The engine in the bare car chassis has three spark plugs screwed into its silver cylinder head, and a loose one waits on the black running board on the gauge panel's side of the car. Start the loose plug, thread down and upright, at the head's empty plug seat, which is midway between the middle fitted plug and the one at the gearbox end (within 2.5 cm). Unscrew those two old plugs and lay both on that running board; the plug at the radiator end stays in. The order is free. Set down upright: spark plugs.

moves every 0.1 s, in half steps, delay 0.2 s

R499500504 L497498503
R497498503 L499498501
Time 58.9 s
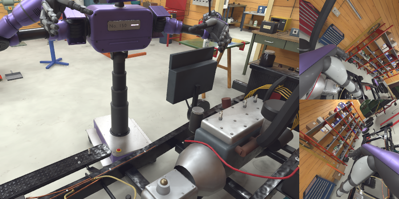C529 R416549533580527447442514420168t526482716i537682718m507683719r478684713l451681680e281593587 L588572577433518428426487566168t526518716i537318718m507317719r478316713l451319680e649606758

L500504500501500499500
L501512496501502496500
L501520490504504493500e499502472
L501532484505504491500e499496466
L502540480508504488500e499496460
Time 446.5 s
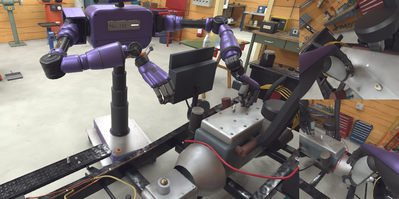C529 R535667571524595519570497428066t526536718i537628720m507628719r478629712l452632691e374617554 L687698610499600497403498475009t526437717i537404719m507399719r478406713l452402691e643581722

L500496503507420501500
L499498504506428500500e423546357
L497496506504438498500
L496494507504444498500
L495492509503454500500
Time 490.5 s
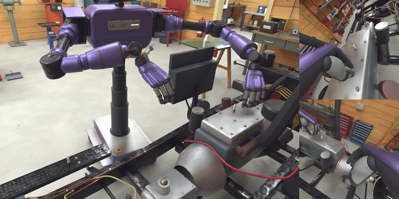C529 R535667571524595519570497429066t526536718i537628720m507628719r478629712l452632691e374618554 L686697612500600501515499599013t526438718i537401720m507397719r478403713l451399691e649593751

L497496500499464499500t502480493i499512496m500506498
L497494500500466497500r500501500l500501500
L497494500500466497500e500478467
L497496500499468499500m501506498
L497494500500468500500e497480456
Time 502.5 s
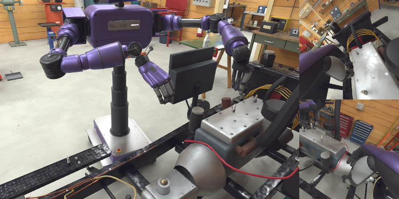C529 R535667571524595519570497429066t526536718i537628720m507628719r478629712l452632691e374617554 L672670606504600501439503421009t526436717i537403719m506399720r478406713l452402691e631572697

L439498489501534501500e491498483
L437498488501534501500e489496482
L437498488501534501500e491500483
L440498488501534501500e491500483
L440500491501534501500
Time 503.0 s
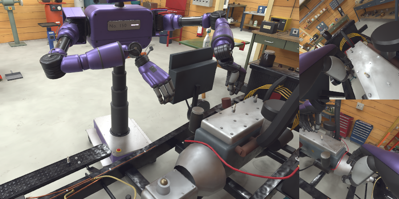C529 R535667571524595520570497429066t526536718i537628720m507628719r478629712l452632691e374617554 L654670602506600501415506448009t526436717i537403719m506399720r478406713l452402691e633567702

L439498489501536501500
L439496489501536501500
L437496488501534501500e491498483
L439498489501534501500
L437498488500534500500
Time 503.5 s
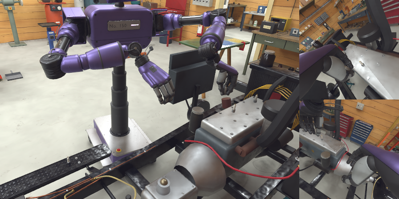C529 R535667571524595519570497429066t526536718i537628720m507628719r478629712l452632691e374617554 L638671598508600500402508480009t526436717i537403719m506399720r478406713l452402691e633564704

L439498489500534500500
L439500489501536501500i499502500m501510496e491500483
L437504488501536501500
L434510488500534503500
L430522487502534504500
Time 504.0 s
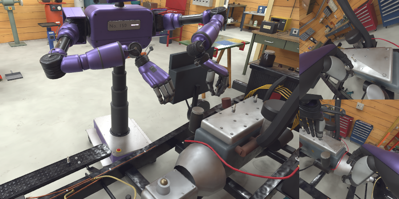C529 R535667571524595519570497429066t526536718i537628720m507628719r478629712l452632691e374617554 L622671594510600499402510514009t526436717i537402719m506399720r478406713l452402691e633561705

L427532484502536507500e492520476
L424544482500534508500e492526473
L427550481500530508500e493534472
L443558488500522508500e495540473
L460560493499514507500
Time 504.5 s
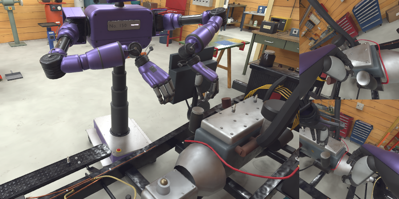C529 R535667571524595519570497429066t526536718i537628720m507628719r478629712l452632691e374617554 L602681589506600499411505545009t526436717i537402719m506399720r478406713l452402691e632564701

L480554498497508506500
L493542502
L500530503
L500520503
L500510503t498491497i500501499m501509496
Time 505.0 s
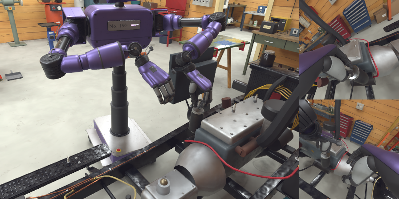C529 R535667571524595519570497428066t526536718i537628720m507628719r478629712l452632691e374617554 L596694588503600499414503552009t526436717i537402719m506399720r478406713l452402691e632572698

L500506503t498494498m501507497e492508485
Lt498492497m501508496
L500506503t498491497i500502499m501509496
Lt499490497i500503499
hold
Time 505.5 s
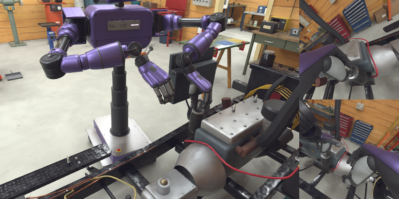C529 R535667571524595519570497429066t526536718i537628720m507628719r478629712l452632691e374617554 L596695588502600498414502552010t525436717i537402719m506399720r478406713l452402691e632571698

Lt498505499i499497500m500497499r501497500l500497500
Lt500503499m501497500
Li499497500m501497500r501497500
L500504503500500497500t501507500i499497500m501497500r500497500l500497500
Lt501510501i499497500r500497500l500497500
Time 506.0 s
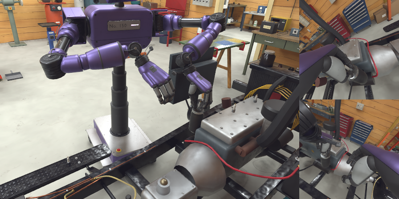C529 R535667571524595519570497429066t526536718i537628720m507628719r478629712l452632691e374618554 L596695588502600499414502551014t525438715i536399718m507396719r479403713l452399691e632572698

Lt501512502i500497500m500497500r500497500l500497500
Lt500512502i501497500m499497500r500497500l500496500
Lt500512502i501497500m499497500r500497500l500496500
Lt499512502i501497500m499497500r500497500l500496500
Li500497500m500497500r500497500l500495500
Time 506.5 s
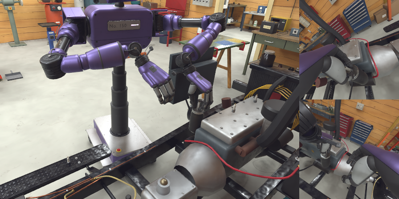C529 R535667571524595519570497429066t526536718i537628720m507628719r478629712l452632691e374617554 L597695587503600498414503552027t526446716i536395718m506392719r479398713l452394691e632572698

Lt499508501i500497500m500496500r500497500l500495500
L497506506t500505501i500497500m500496500r500497500l500495500
Lt500503501i500497500m500496500r500497500l500495500
L497504506t500506502i500490501m501494500r499486500l500489500
L499498504t500517502i500483501m501487500r499481500l500482500
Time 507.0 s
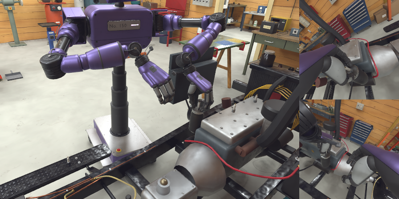C529 R535667571524595519570497429066t526536718i537628720m507628719r478629712l452632691e374617554 L597695587502600498414503552035t526449716i537390718m506386719r479393713l452386691e632572698

L499490504t500521502i500485501r499481500
L497478503t500515501i500491500m500492500
L499464501t500502500r500496500
L499454501t500497500
R500498503 L500444503t500496500e494478497
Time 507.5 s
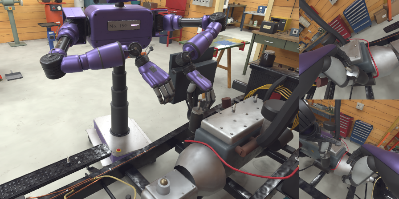C529 R535667571524595519570497429066t526536718i537628720m507628719r478629712l452632691e374617554 L596691588503600498414503552069t526468718i537373719m507373719r478371713l452368691e632570699

R512500505 L502432504e496468504
R526498510500498500500 L507424507500502500500e502470515
R540498516500496500500 L532434519497506503500e520484546
R553498516499496499500 L561450532495510506500e538500582
R566500520499496499500 L579472544493514510500e551518613
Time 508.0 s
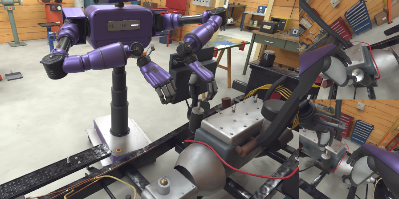C529 R540667572524595520571497430066t526536718i537628720m507628719r478629712l452632691e379617554 L599674589503600497415504553066t526464718i537372719m507372719r478371713l452368691e634561707

R574500523499496499500 L587484548489514512500e548532621
R582496524499494499500 L589490548489514512500e541534623
R586498525497494497500 L590490551489514509500e531536616
R589498525497494497500 L588488549489512509500e524538612
R590498526497496494500 L588488549489512509500e515536601
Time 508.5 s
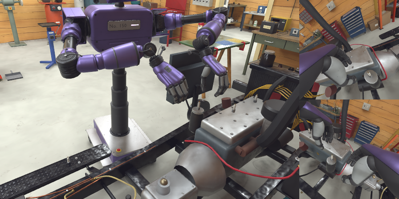C529 R558668577521595522575499434066t526536718i537628720m507628719r478629712l452632691e395616556 L618670599494599490423501564066t526464718i537372719m507372719r478371713l452368691e645565736

R590498526497496494500 L588490549489512509500e508532592
R587500527497496494500 L587488548489512509500
R583500522497496494500 L579488544490510507500
R576502521497498492500 L571490538492508506500
R563512518497498492500e555514532 L556492531493506504500
